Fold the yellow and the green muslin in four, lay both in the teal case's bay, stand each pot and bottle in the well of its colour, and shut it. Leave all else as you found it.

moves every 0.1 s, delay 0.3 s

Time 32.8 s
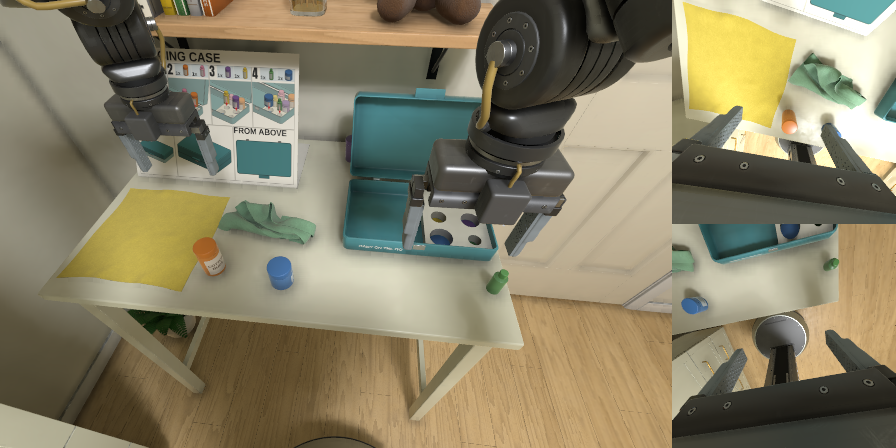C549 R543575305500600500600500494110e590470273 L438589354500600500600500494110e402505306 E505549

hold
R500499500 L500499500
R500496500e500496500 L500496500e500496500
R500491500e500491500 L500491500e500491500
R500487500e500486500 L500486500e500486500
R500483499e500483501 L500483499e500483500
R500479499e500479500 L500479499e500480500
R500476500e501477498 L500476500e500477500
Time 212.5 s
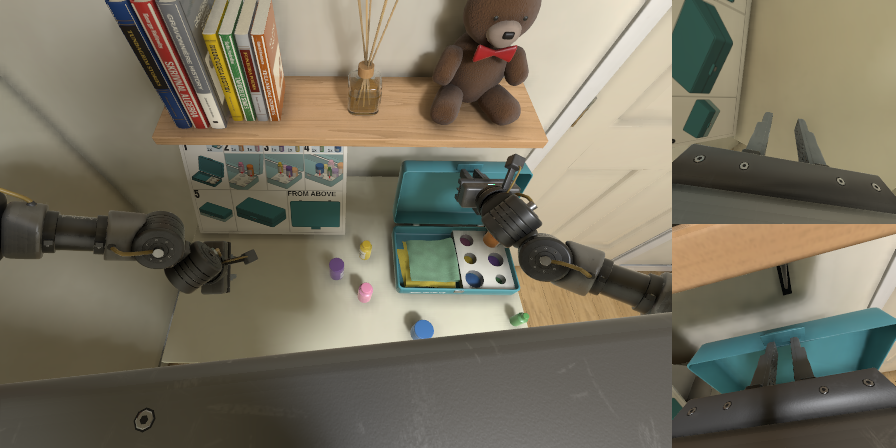C560 R585648368500547588600500501020e642607272 L443686321499593537505537407032e387586293 E494560

R488507467493500502500
R477514466488501503500
R468519468484503504500e485516502
R465520472483503503500e482517507
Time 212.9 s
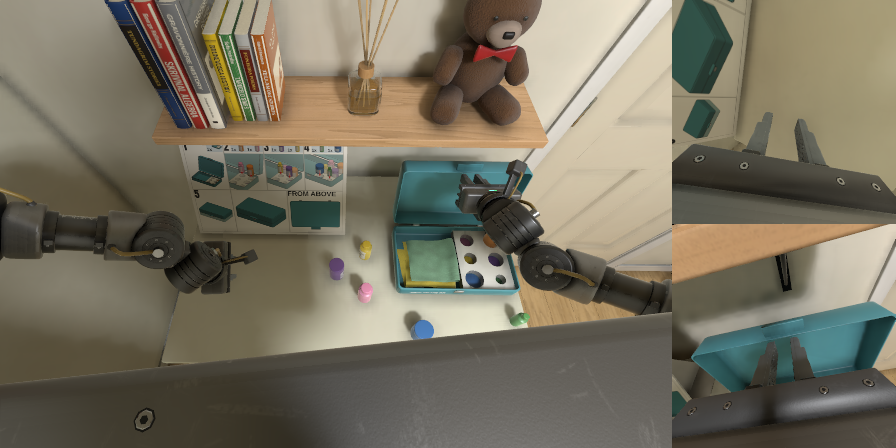C560 R584649362499549587600500501020e642608268 L443686320499593537505537407032e387586293 E494560

R467519476484503503500
R470517477485503503500e476525490
R471515477485503503500e457543466
R473516475485503502500e436555451
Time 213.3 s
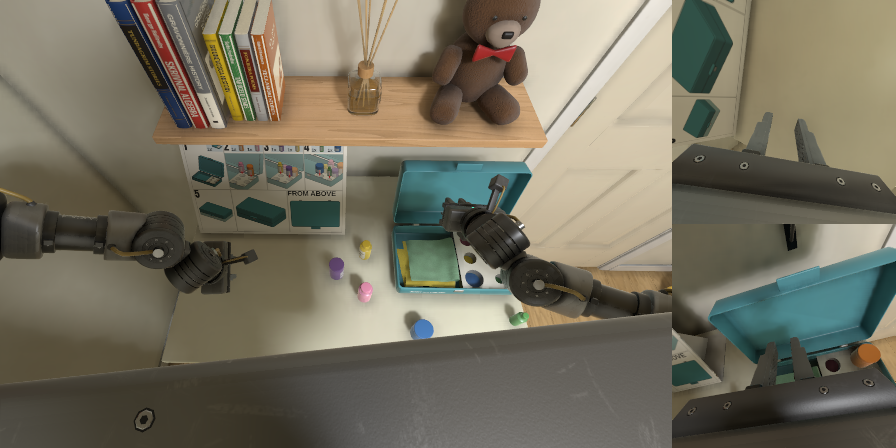C560 R571656349499567574600504497020e635615269 L443686321499593537505537407032e387586293 E494560

R473517473485503502500e427550455
R469518473484503502500e433534472
R466518473482504502500e444521488
R466519473482504502500e454514497
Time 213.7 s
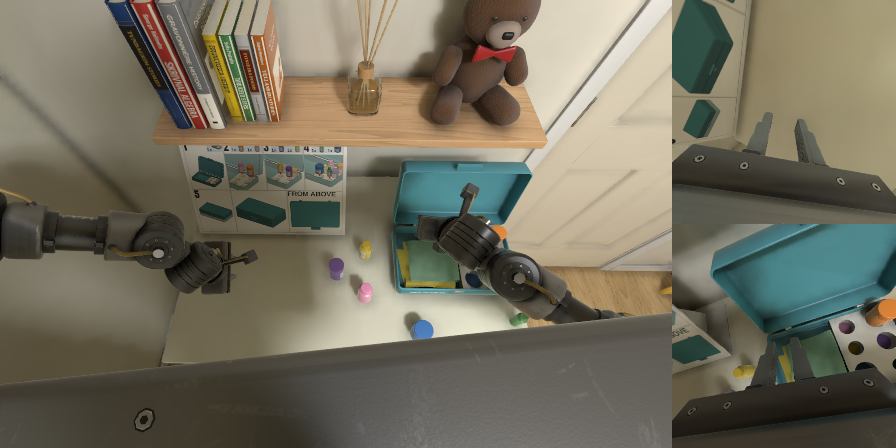C560 R559663339500582558599507491020e612634253 L442686321499593537504537407032e386586293 E494560

R466519472482504502500
R466518471482505502500
R465517471482505501500
R466516472483504501500
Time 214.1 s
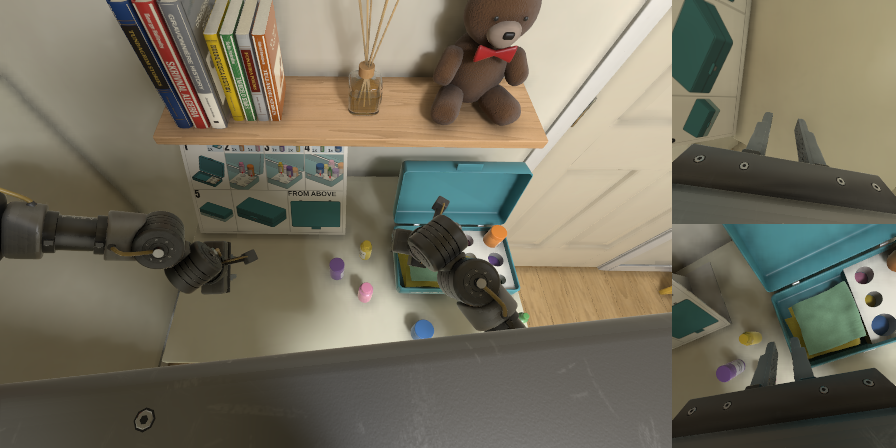C560 R546671326500593535599506484020e592641248 L443686321500593537505537407032e387586293 E494560

R469515474484504501500
R477512480487503501500
R485507487491502500500
R492503493
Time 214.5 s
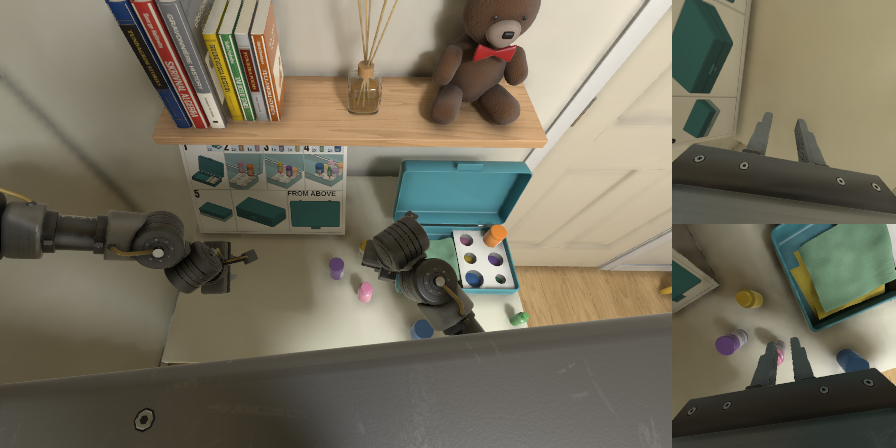C560 R534677316500599514597503477020e579643249 L443686321499593537505537407032e387586293 E494560

hold
hold
hold
hold
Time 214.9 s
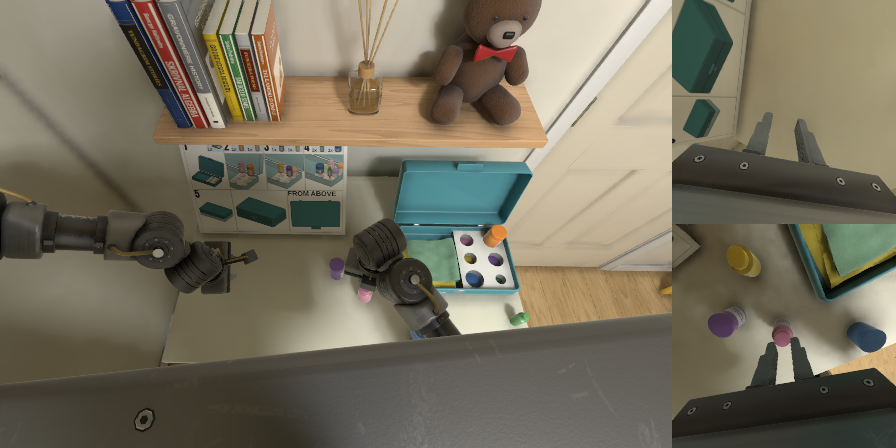C560 R526681309500600500596500474020e571643248 L443686321499593537505537407032e387586293 E494560

R499509500500500500536
R497516501
R498513500
hold
hold
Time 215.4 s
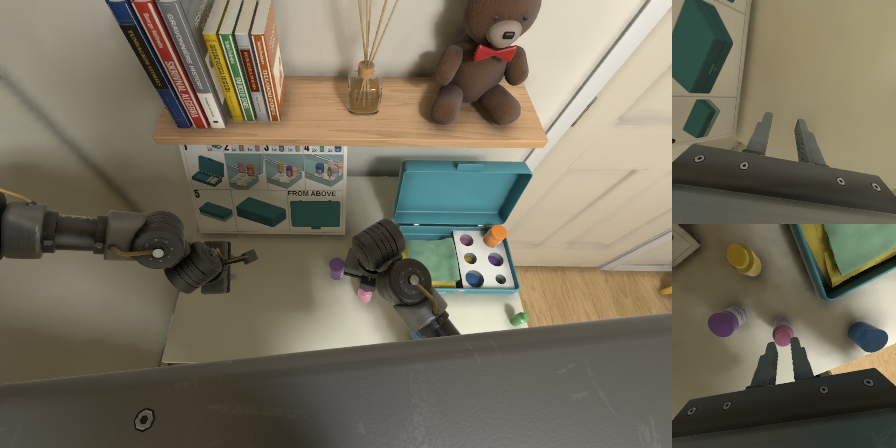C560 R526684309500600500596500474020e571643248 L443686321499593537505537407032e387586293 E494560

R500502500
R500510500
R500519500
R500521500
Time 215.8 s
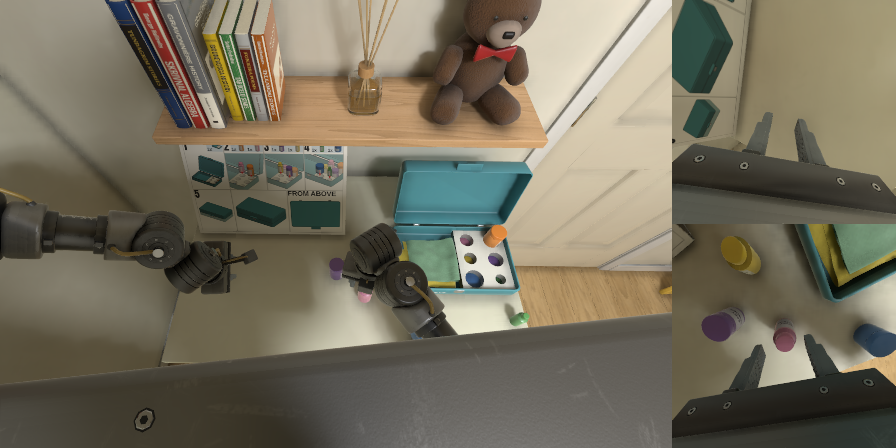C560 R525686309500600500596500474056e571643248 L443686321499593537505537407032e387586293 E494560

R500518500
R500510500
hold
hold
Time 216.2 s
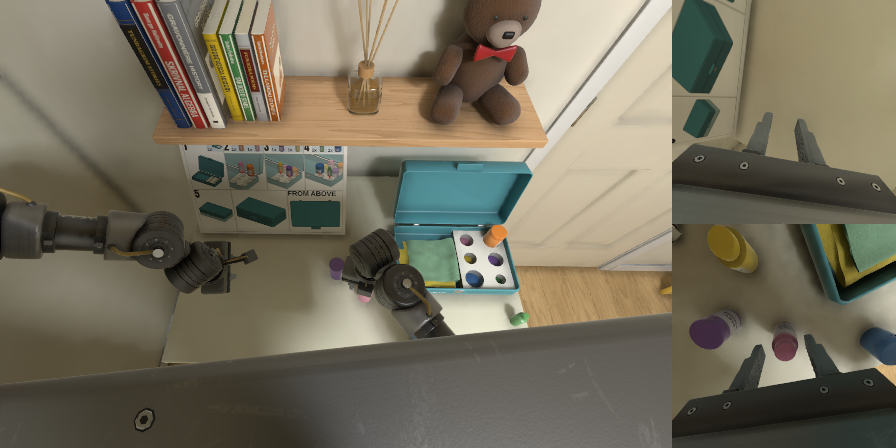C560 R525692309500600500596500474056e571643247 L443686321499593537505537407032e387586293 E494560

R500500500500500500474
hold
hold
hold
hold
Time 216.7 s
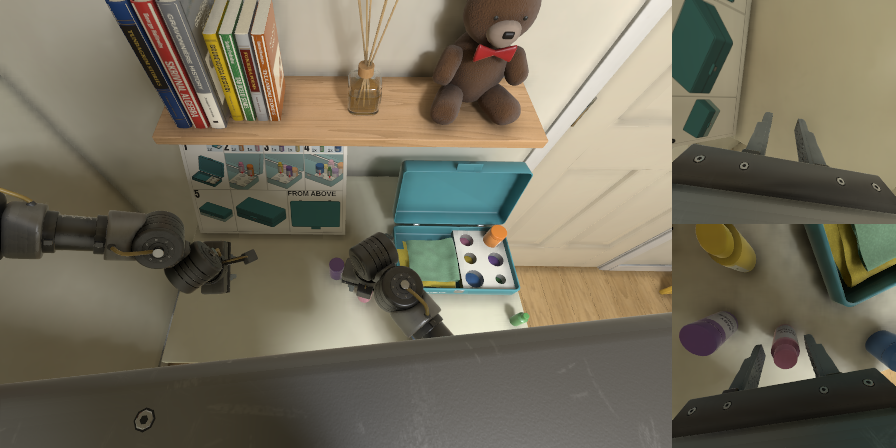C560 R525695309500600500596500474050e571643247 L443686321499593537505537407032e387586293 E494560

hold
R501500500500500500493
R501500500500500500504
hold
hold
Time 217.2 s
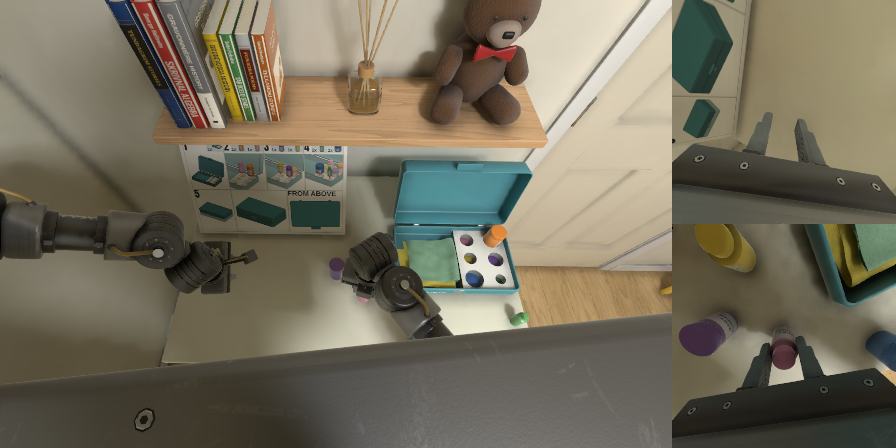C560 R525695309500600500596500474034e571643247 L443686321499593537505537407032e387586293 E494560

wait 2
R500488499
R502475500501501501500
R508468500506502504500
R515467500511503506500
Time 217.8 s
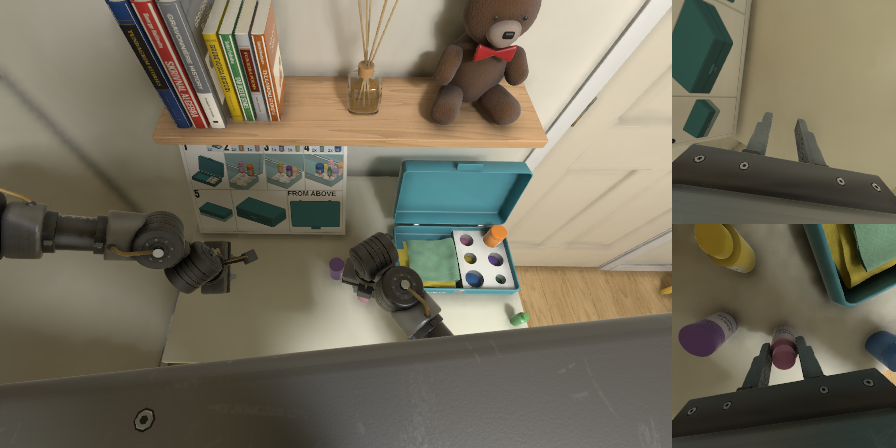C560 R526693309500600500596500474034e572643247 L443686321499593537505537407032e387586293 E494560

R522469501514504507500
R526474504514505508500
R535481510512507506500
R543486516509509503500
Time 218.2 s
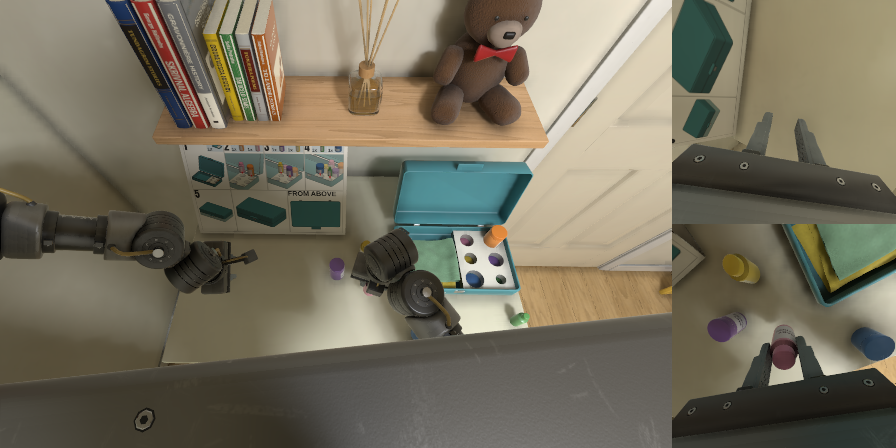C560 R530681310494599511595509471034e576643243 L443686321500593537505537407032e387586293 E494560

R547492521505510500500
R548497524502510498500
R549500525501510497500
R550501526500511496500
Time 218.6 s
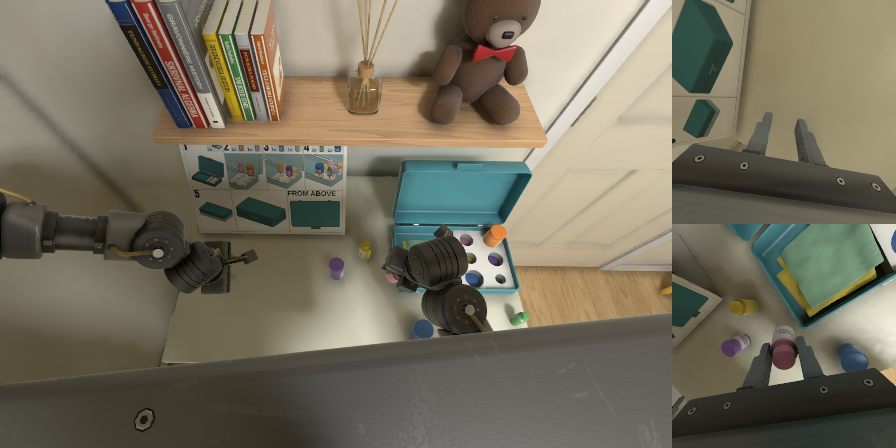C560 R548673316489596527590521462034e579642231 L443686321499593537505537407032e387586293 E494560

R549501525500511497500
R550500525500510497500
R547502525499510498500
R545504527496509498500
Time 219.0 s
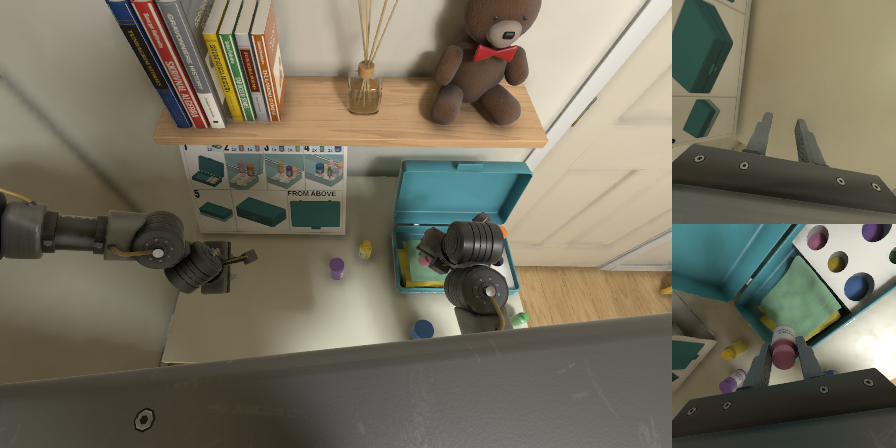C560 R565673325496596529585518450034e578643235 L443686321500593537505537407032e387586293 E494560

R541508528491508500500
R537512528487508501500
R530513526486507502500
R524512522486505503500
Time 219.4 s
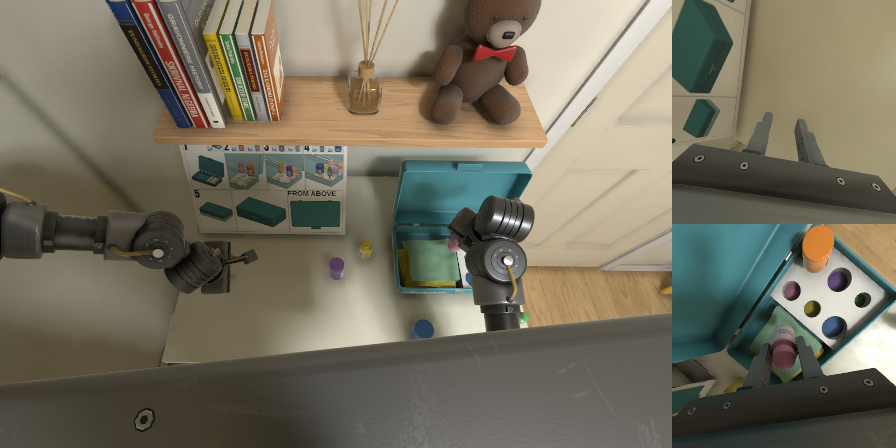C560 R587675338502597523577513437034e579643252 L443686321500593537505537407032e387586293 E494560

R517508516489504502500
R511505510493503501500
R506502504496501500500
R502500501
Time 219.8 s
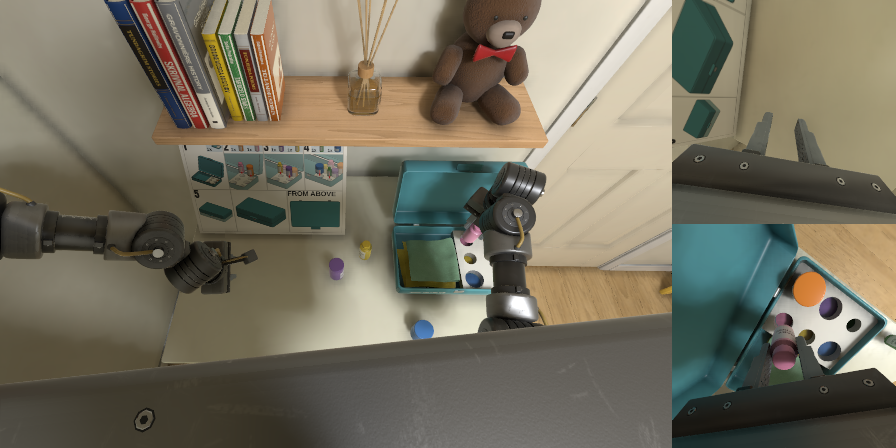C560 R597680347500600503571502430034e583638271 L443686320499593537505537407032e386586293 E494560

R500499500500500500500
hold
hold
R498502500
R497504500
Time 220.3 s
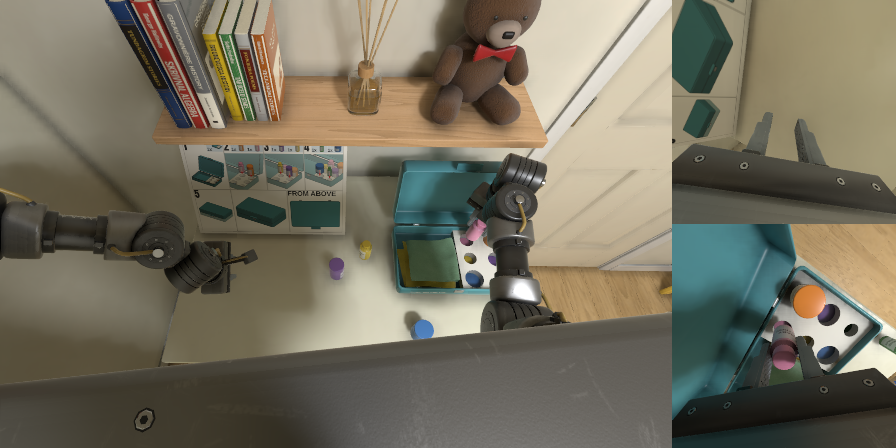C560 R599681349500600499570500429034e584637274 L443686321499593537505537407032e387586293 E494560

R496504500
R497504500
R499505500
R500506499
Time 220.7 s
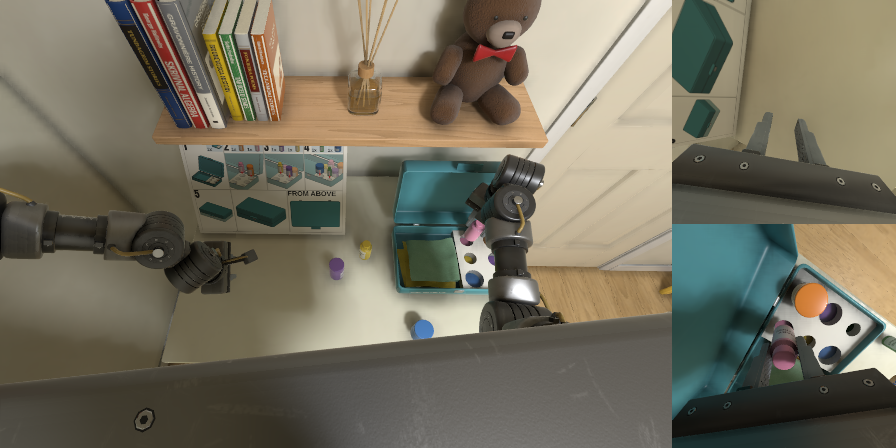C560 R598682349500600500570500429034e583637274 L443686321499593537505537407032e387586293 E494560

R500506500
R500506500
R500505500
R500505500
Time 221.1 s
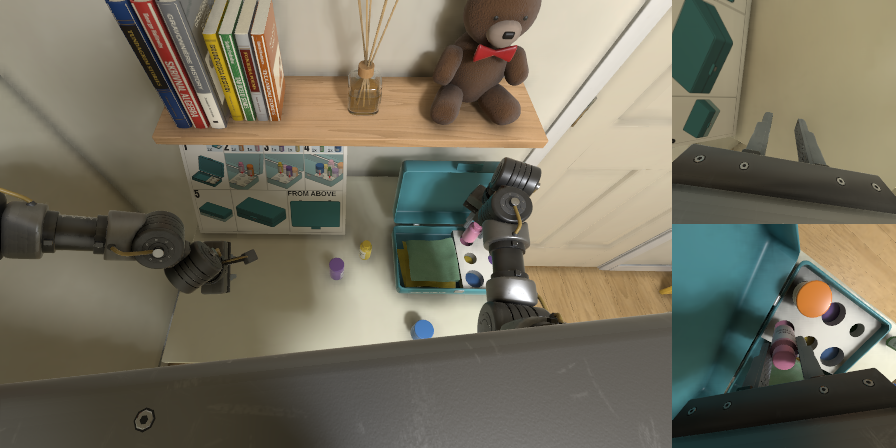C560 R598684349500600500570500429034e583637274 L443686321499593537505537407032e387586293 E494560

R500505500
R500503500
R500502500
R500503499
